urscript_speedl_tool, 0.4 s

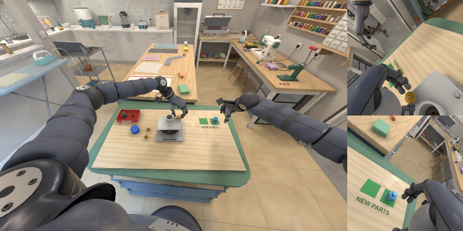R 294 483 465, 0 100 0, 12 0 99, 59, tips 14 9 124, 24 84 126, 6 83 125, -10 40 66, -21 39 59. L 29 503 490, -1 100 0, -98 -1 20, 25, tips 15 -26 124, 24 -67 125, 5 -66 125, -10 -43 57, -22 -42 51. Base. Head 22 46. Camera 646, 0 72 70, 100 0 0

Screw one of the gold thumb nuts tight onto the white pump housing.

speedl(in_tool([0.000, 0.000, 0.000, 0.00, 0.00, 0.00]), a=5) # right
rq_move(99) # right
set_thumb([0.000, 0.000, 0.000]) # right
set_index([0.000, 0.000, 0.000]) # right
set_middle([0.000, 0.000, 0.000]) # right
set_ring([0.000, 0.000, 0.000]) # right
set_little([0.000, 0.000, 0.000]) # right
speedl(in_tool([-0.002, -0.001, -0.005, -0.01, 0.00, -1.35]), a=5) # left
rq_move(181) # left
set_thumb([-0.001, 0.003, 0.001]) # left
set_index([0.000, -0.003, 0.000]) # left
set_middle([0.003, -0.003, 0.002]) # left
set_ring([0.000, 0.001, 0.013]) # left
set_little([0.002, 0.003, 0.009]) # left
set_base([0.000, 0.000, 0.000])
set_head([0.00, 0.00])
